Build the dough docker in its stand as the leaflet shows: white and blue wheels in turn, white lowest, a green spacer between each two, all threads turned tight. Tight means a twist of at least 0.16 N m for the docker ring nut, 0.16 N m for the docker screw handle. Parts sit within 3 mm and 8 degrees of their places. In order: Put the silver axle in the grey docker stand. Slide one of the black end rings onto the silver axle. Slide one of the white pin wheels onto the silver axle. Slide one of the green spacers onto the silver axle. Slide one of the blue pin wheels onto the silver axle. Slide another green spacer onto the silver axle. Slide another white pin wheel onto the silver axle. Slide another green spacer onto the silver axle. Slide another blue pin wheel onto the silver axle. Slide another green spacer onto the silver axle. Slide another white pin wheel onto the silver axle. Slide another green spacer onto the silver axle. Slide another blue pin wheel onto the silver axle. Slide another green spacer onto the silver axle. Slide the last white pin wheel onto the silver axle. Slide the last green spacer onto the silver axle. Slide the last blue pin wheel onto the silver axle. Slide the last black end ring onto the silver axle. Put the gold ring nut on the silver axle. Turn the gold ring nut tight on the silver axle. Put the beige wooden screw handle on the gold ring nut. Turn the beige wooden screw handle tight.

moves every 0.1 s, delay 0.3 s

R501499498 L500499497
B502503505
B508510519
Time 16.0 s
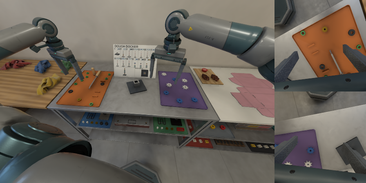C546 R531587354500600500408500540128e597532302 L392595373500600499408500540128e346544303 E524545

B514520536
B520529550
B524535560
B525538565
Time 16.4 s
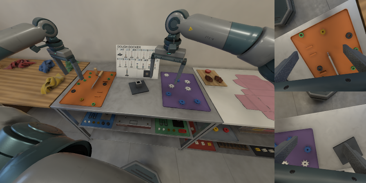C546 R531587355499600500408499540128e595532304 L391594373499600500408500540128e344544305 E524545

B524537564
B522532556
B517524544
B510515528
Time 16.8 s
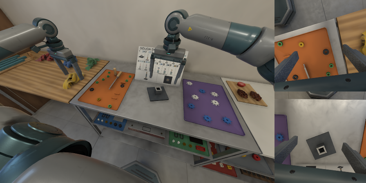C547 R531587354500600499408501540128e597532301 L392595373500600499408501540128e346544302 E524545

hold
hold
hold
hold
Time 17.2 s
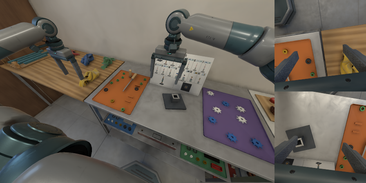C547 R532587353501600499408501540128e599532300 L393595372501600499408501540128e347543302 E524545

hold
R497500501
hold
hold
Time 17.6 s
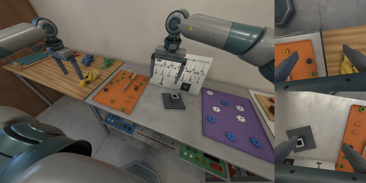C546 R531587354500600500408500540128e597532302 L392595373500600499408500540128e346544303 E524545

hold
hold
hold
hold
